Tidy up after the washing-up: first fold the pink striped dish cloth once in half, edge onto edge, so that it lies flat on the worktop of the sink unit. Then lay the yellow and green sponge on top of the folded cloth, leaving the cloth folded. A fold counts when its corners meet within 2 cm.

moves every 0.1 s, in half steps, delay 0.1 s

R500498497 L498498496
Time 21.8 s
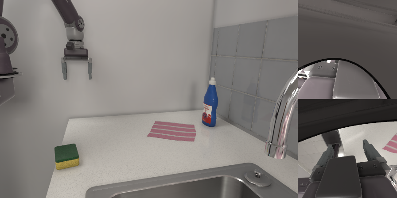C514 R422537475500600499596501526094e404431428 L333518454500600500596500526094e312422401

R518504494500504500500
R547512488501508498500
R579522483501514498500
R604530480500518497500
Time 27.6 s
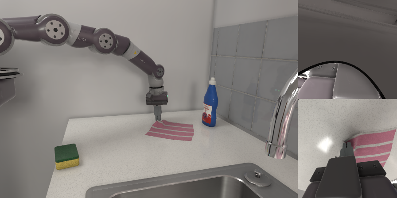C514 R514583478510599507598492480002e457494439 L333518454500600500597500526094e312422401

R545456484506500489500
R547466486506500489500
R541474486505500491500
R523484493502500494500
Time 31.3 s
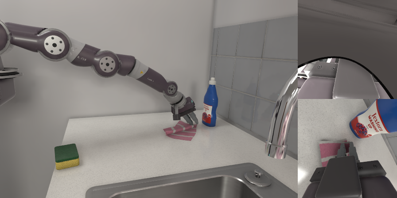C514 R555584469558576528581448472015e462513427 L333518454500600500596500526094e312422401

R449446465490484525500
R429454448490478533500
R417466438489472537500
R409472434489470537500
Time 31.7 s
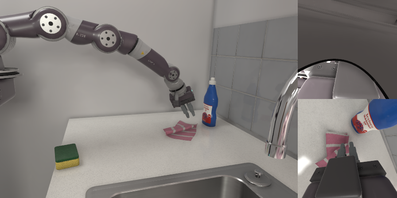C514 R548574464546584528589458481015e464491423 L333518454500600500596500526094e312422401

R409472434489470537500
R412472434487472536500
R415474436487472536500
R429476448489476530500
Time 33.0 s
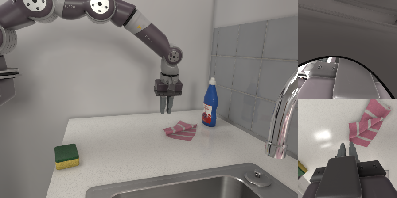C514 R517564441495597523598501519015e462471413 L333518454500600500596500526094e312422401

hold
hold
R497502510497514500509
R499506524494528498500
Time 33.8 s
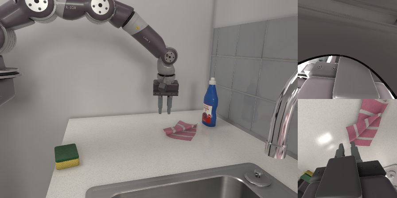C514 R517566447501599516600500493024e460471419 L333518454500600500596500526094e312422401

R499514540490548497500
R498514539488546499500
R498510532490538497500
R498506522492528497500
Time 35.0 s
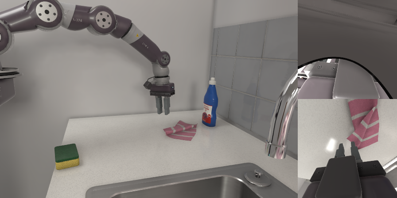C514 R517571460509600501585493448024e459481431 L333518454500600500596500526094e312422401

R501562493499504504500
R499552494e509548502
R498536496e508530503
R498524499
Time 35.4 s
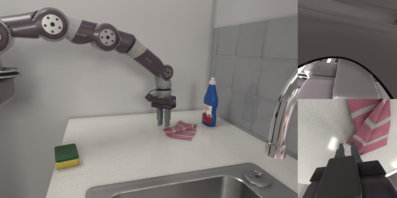C514 R518585458503600499584497445024e461493431 L333518454500600500596500526094e312422401

R498518499
hold
hold
R497506498
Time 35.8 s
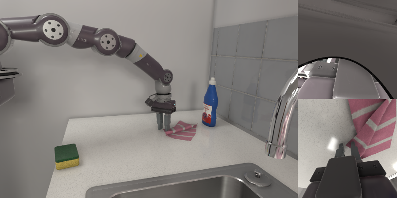C514 R518589458504600500584496445024e462496431 L333518454500600500596500526094e312422400

hold
R497506498500500500493
hold
R497506498500500500493
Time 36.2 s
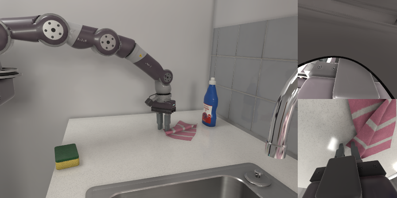C514 R518589458504600500584496445018e462497431 L333518454500600500596500526094e312422401

R497506498
R497506498500500500496
hold
R494506498502500501497
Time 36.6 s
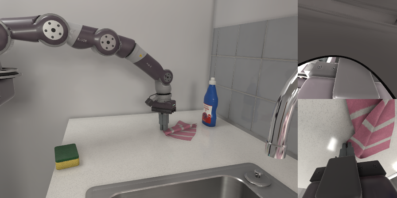C514 R518589458505600499583496445005e462497431 L333518454500600500596500526094e312422401

hold
hold
R494506498499500502500
hold
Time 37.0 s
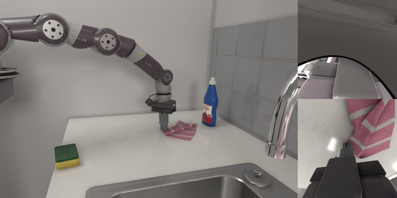C514 R518589458504600500583496445002e462496431 L333518454500600500596500526094e312422401

R494506498500500500504
hold
hold
hold
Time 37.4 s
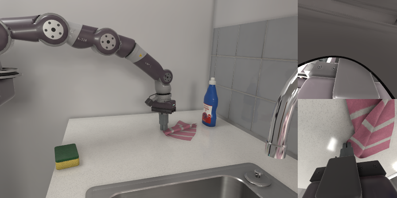C514 R518589458505600499583496445002e462496431 L333518454500600500596500526094e312422400

hold
R498488493
R501470488
R508460483504500495500
R508464481505500491500
R504478485503500492500
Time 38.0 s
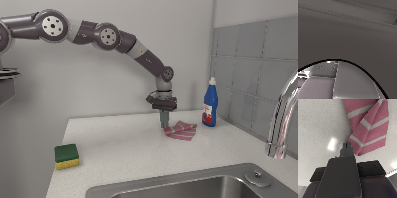C514 R519584456506600500583495445002e462490429 L333518454500600500596500526094e312422400

hold
R500498500
hold
hold
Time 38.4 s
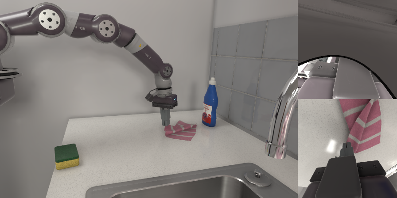C514 R520582454509600502583493445002e462486428 L333518454500600500596500526094e312422400

hold
R514482485501500496500
R531468471501500493500
R542468459502500491500
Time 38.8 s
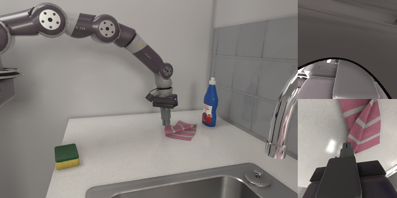C514 R521581454510599502583493445002e462486428 L333518454500600500596500526094e312422400

R546480454502500491500
R547498450502500491500
R544518450502500491500
R537530455502502491500
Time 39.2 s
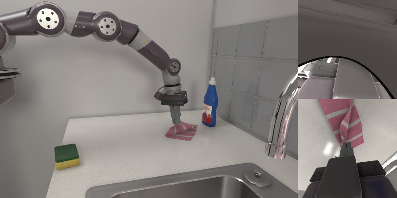C514 R531577444516599503583489445002e465486422 L333518454500600500596500526094e312422400

R529532459501502493500
R519528469499500494500
R513518480
R506508489
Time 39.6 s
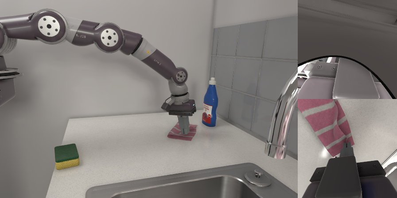C514 R538583437520598504582486444002e467494417 L333518454500600500596500526094e312422400

R499502494501500498500
hold
hold
hold
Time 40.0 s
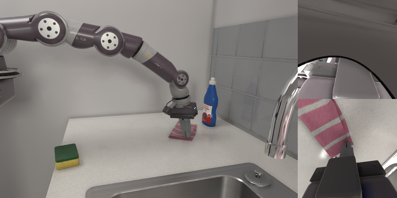C514 R539585435521598504582485444002e468496416 L333518454500600500596500526094e312422400

hold
R497498500500500500513
hold
hold
hold
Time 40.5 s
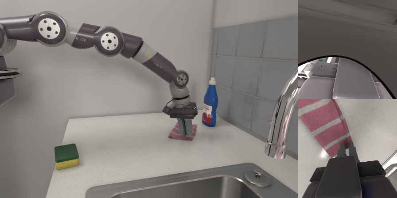C514 R539585435521598504582485444015e468496416 L333518454500600500596500526094e312422400

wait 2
R498496496
R506498492
R513502487
R514506485
R511504486498500499500
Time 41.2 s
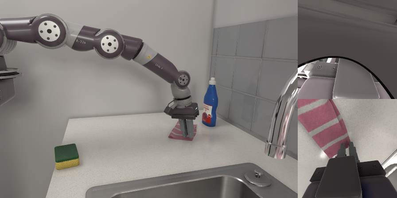C514 R541586434521598504582485444015e468499415 L333518454500600500596500526094e312422400

R503476490
R489442494500498500500
R459432491504482505500
R424440484505466509500
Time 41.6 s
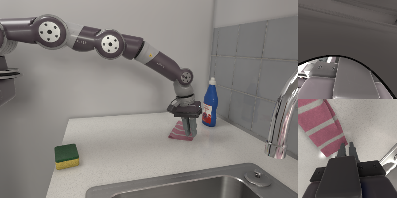C514 R542581432521598504582484445015e468495414 L333518454500600500596500526094e312422400

R400450478509456512500
R389456477509450515500
R386460474509448515500
R387462476509450515500
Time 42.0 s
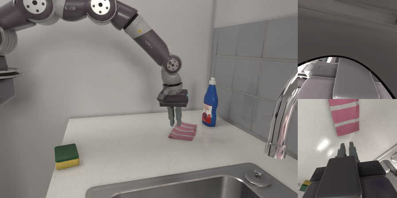C514 R524570428512598514595493471015e463470409 L333518454500600500596500526094e312422400

R408468479507458513500
R431476484506468512500
R461488492504482508500
R484496498
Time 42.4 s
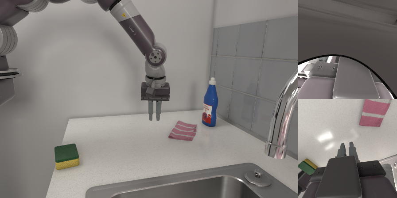C514 R504564423498598521600501501015e457458404 L333518454500600500596500526094e312422401

hold
hold
R525508507497516498506
R555520515494534495500
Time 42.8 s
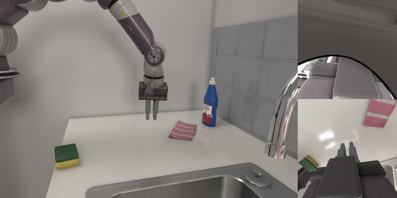C514 R503563423496597522600503504015e456457404 L333518454500600500597500526094e312422400

R578528520492548494500
R593532524492556494500
R597534525491560493500
R594536522490560490500
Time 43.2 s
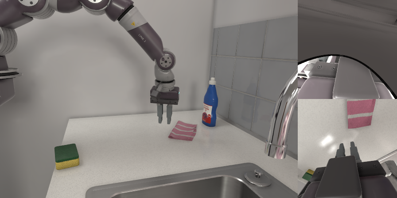C514 R518569427505599516596500472021e462468408 L333518454500600501596500526094e312422400

R581538520492554491500
R563540514493546492500
R539546508496528495500
R519548505
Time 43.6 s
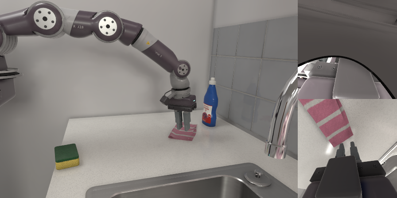C514 R536578431513599505578493438021e468489414 L333518454500600501596500526094e312422400

R507538501
R501524498
R498510499500500497500
hold
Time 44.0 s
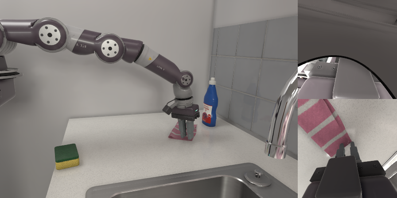C514 R539586432515599504575492435021e468502414 L333518454500600500596500526094e312422400

hold
hold
R497502498500500500492
R498504496
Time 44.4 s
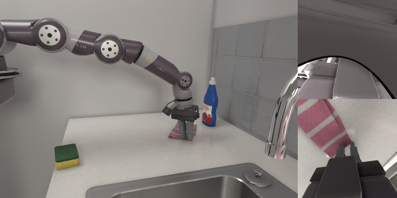C514 R539587432515599504575491435021e468502414 L333518454500600500596500526094e312422400

hold
hold
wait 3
R497498500500500500495
hold
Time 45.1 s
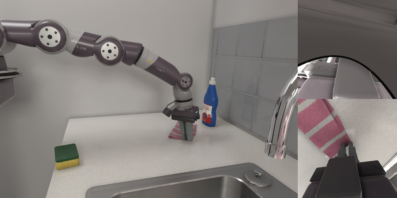C514 R539588432515599504575491435013e468503414 L333518454500600500596500526094e312422400

R497498498501500498497
hold
R496496499500500500497
hold
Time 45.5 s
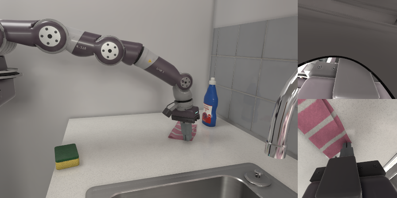C514 R539588432516599504575491435002e468503414 L333518454500600500596500526094e312422400

hold
hold
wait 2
R499494494501500498500
R503492492501500496500
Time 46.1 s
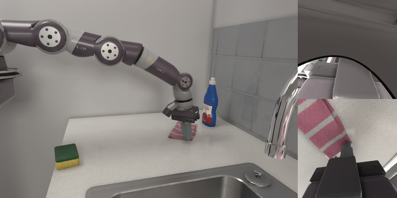C514 R539588432515599504575491435000e468503414 L333518454500600500596500526094e312422400

R503492492
R503494492
R503500492
R503502492
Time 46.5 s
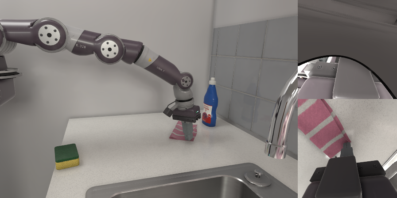C514 R541587431517598504575490434000e468502413 L333518454500600500596500526094e312422400

R502504494
R499504494
R497504498
R497498498
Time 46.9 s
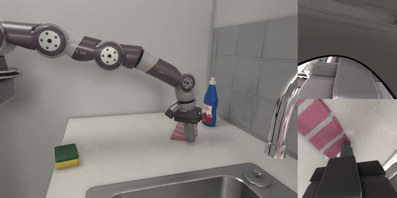C514 R542588429517598504575490435000e468507413 L333518454500600500596500526094e312422400

R496492499
R496484499
R497472500e504462501
R494468501
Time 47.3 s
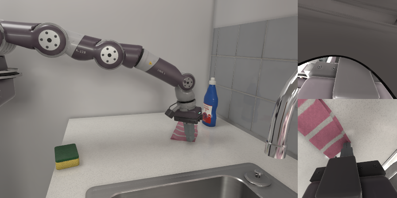C514 R542587430517598504575490435000e468505413 L333518454500600500596500526094e312422400

R493474499
hold
hold
hold
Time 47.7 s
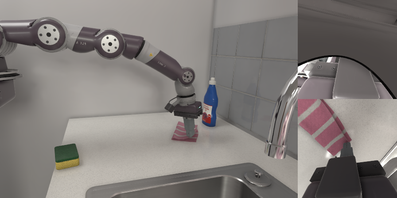C514 R541583430517598504575490435000e469498413 L333518454500600501596500526094e312423400

R498498499
R500500497
R501506496
R502512494
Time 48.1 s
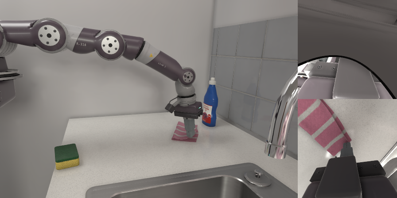C514 R542583430517598504575490435000e469499413 L333518454500600500596500526094e312423400

R503512492
R502510494
hold
hold
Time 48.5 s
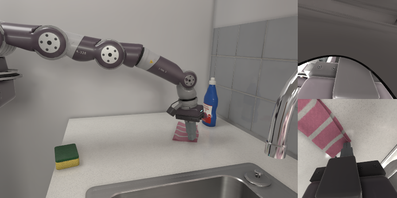C514 R543586429517598504575490435000e469507412 L333518454500600500596500526094e312423400

hold
hold
hold
R494496498
hold
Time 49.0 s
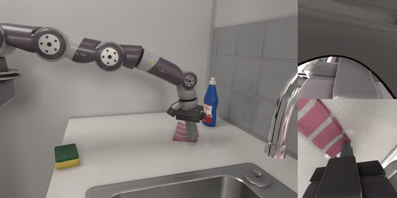C514 R543586428517598504575490435000e469507412 L333518454500600500596500526094e312423400

R494496498
hold
hold
R494498498500500500524
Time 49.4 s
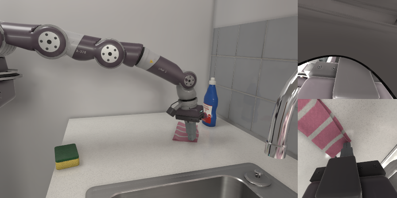C514 R543586428517598504575490435000e469505412 L333518454500600500596500526094e312423400

R496498499
hold
hold
hold
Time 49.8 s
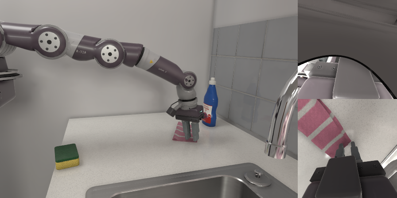C514 R543586428517598504575490435024e469505412 L333518454500600500596500526094e312423400

hold
R491466498
R482438496500496500500
R459430494503480502500
R433444491506462505500
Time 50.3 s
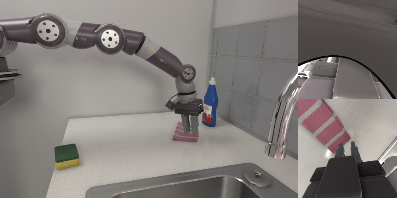C514 R541578428517598505577490437024e469494412 L333518454500600500596500526094e312423400

R413454488508448509500
R400460485508440509500
R394462486508438509500
R397464486508440509500
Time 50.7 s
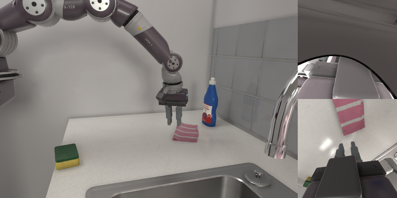C514 R522569426509598516595497470024e464470408 L333518454500600500596500526094e312423400

R413470488507448511500
R435478490505462509500
R464488495504478505500
hold
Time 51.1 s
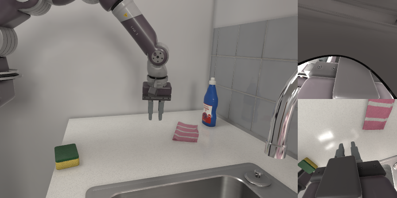C514 R506563423497598522600502502024e458458404 L333518454500600500596500526094e312423400

R497498500
R497498500
R492498497500500500540
R471498485502496501540
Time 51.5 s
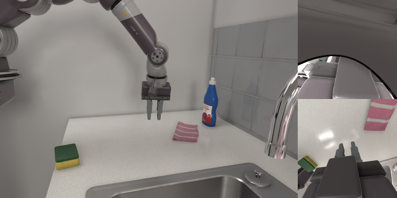C514 R505563423496597522600503504024e458458404 L333518454500600500597500526094e312423400

R447498474503492500540
R421500459506486499530
R402500449504482501500
R395500446504482501500
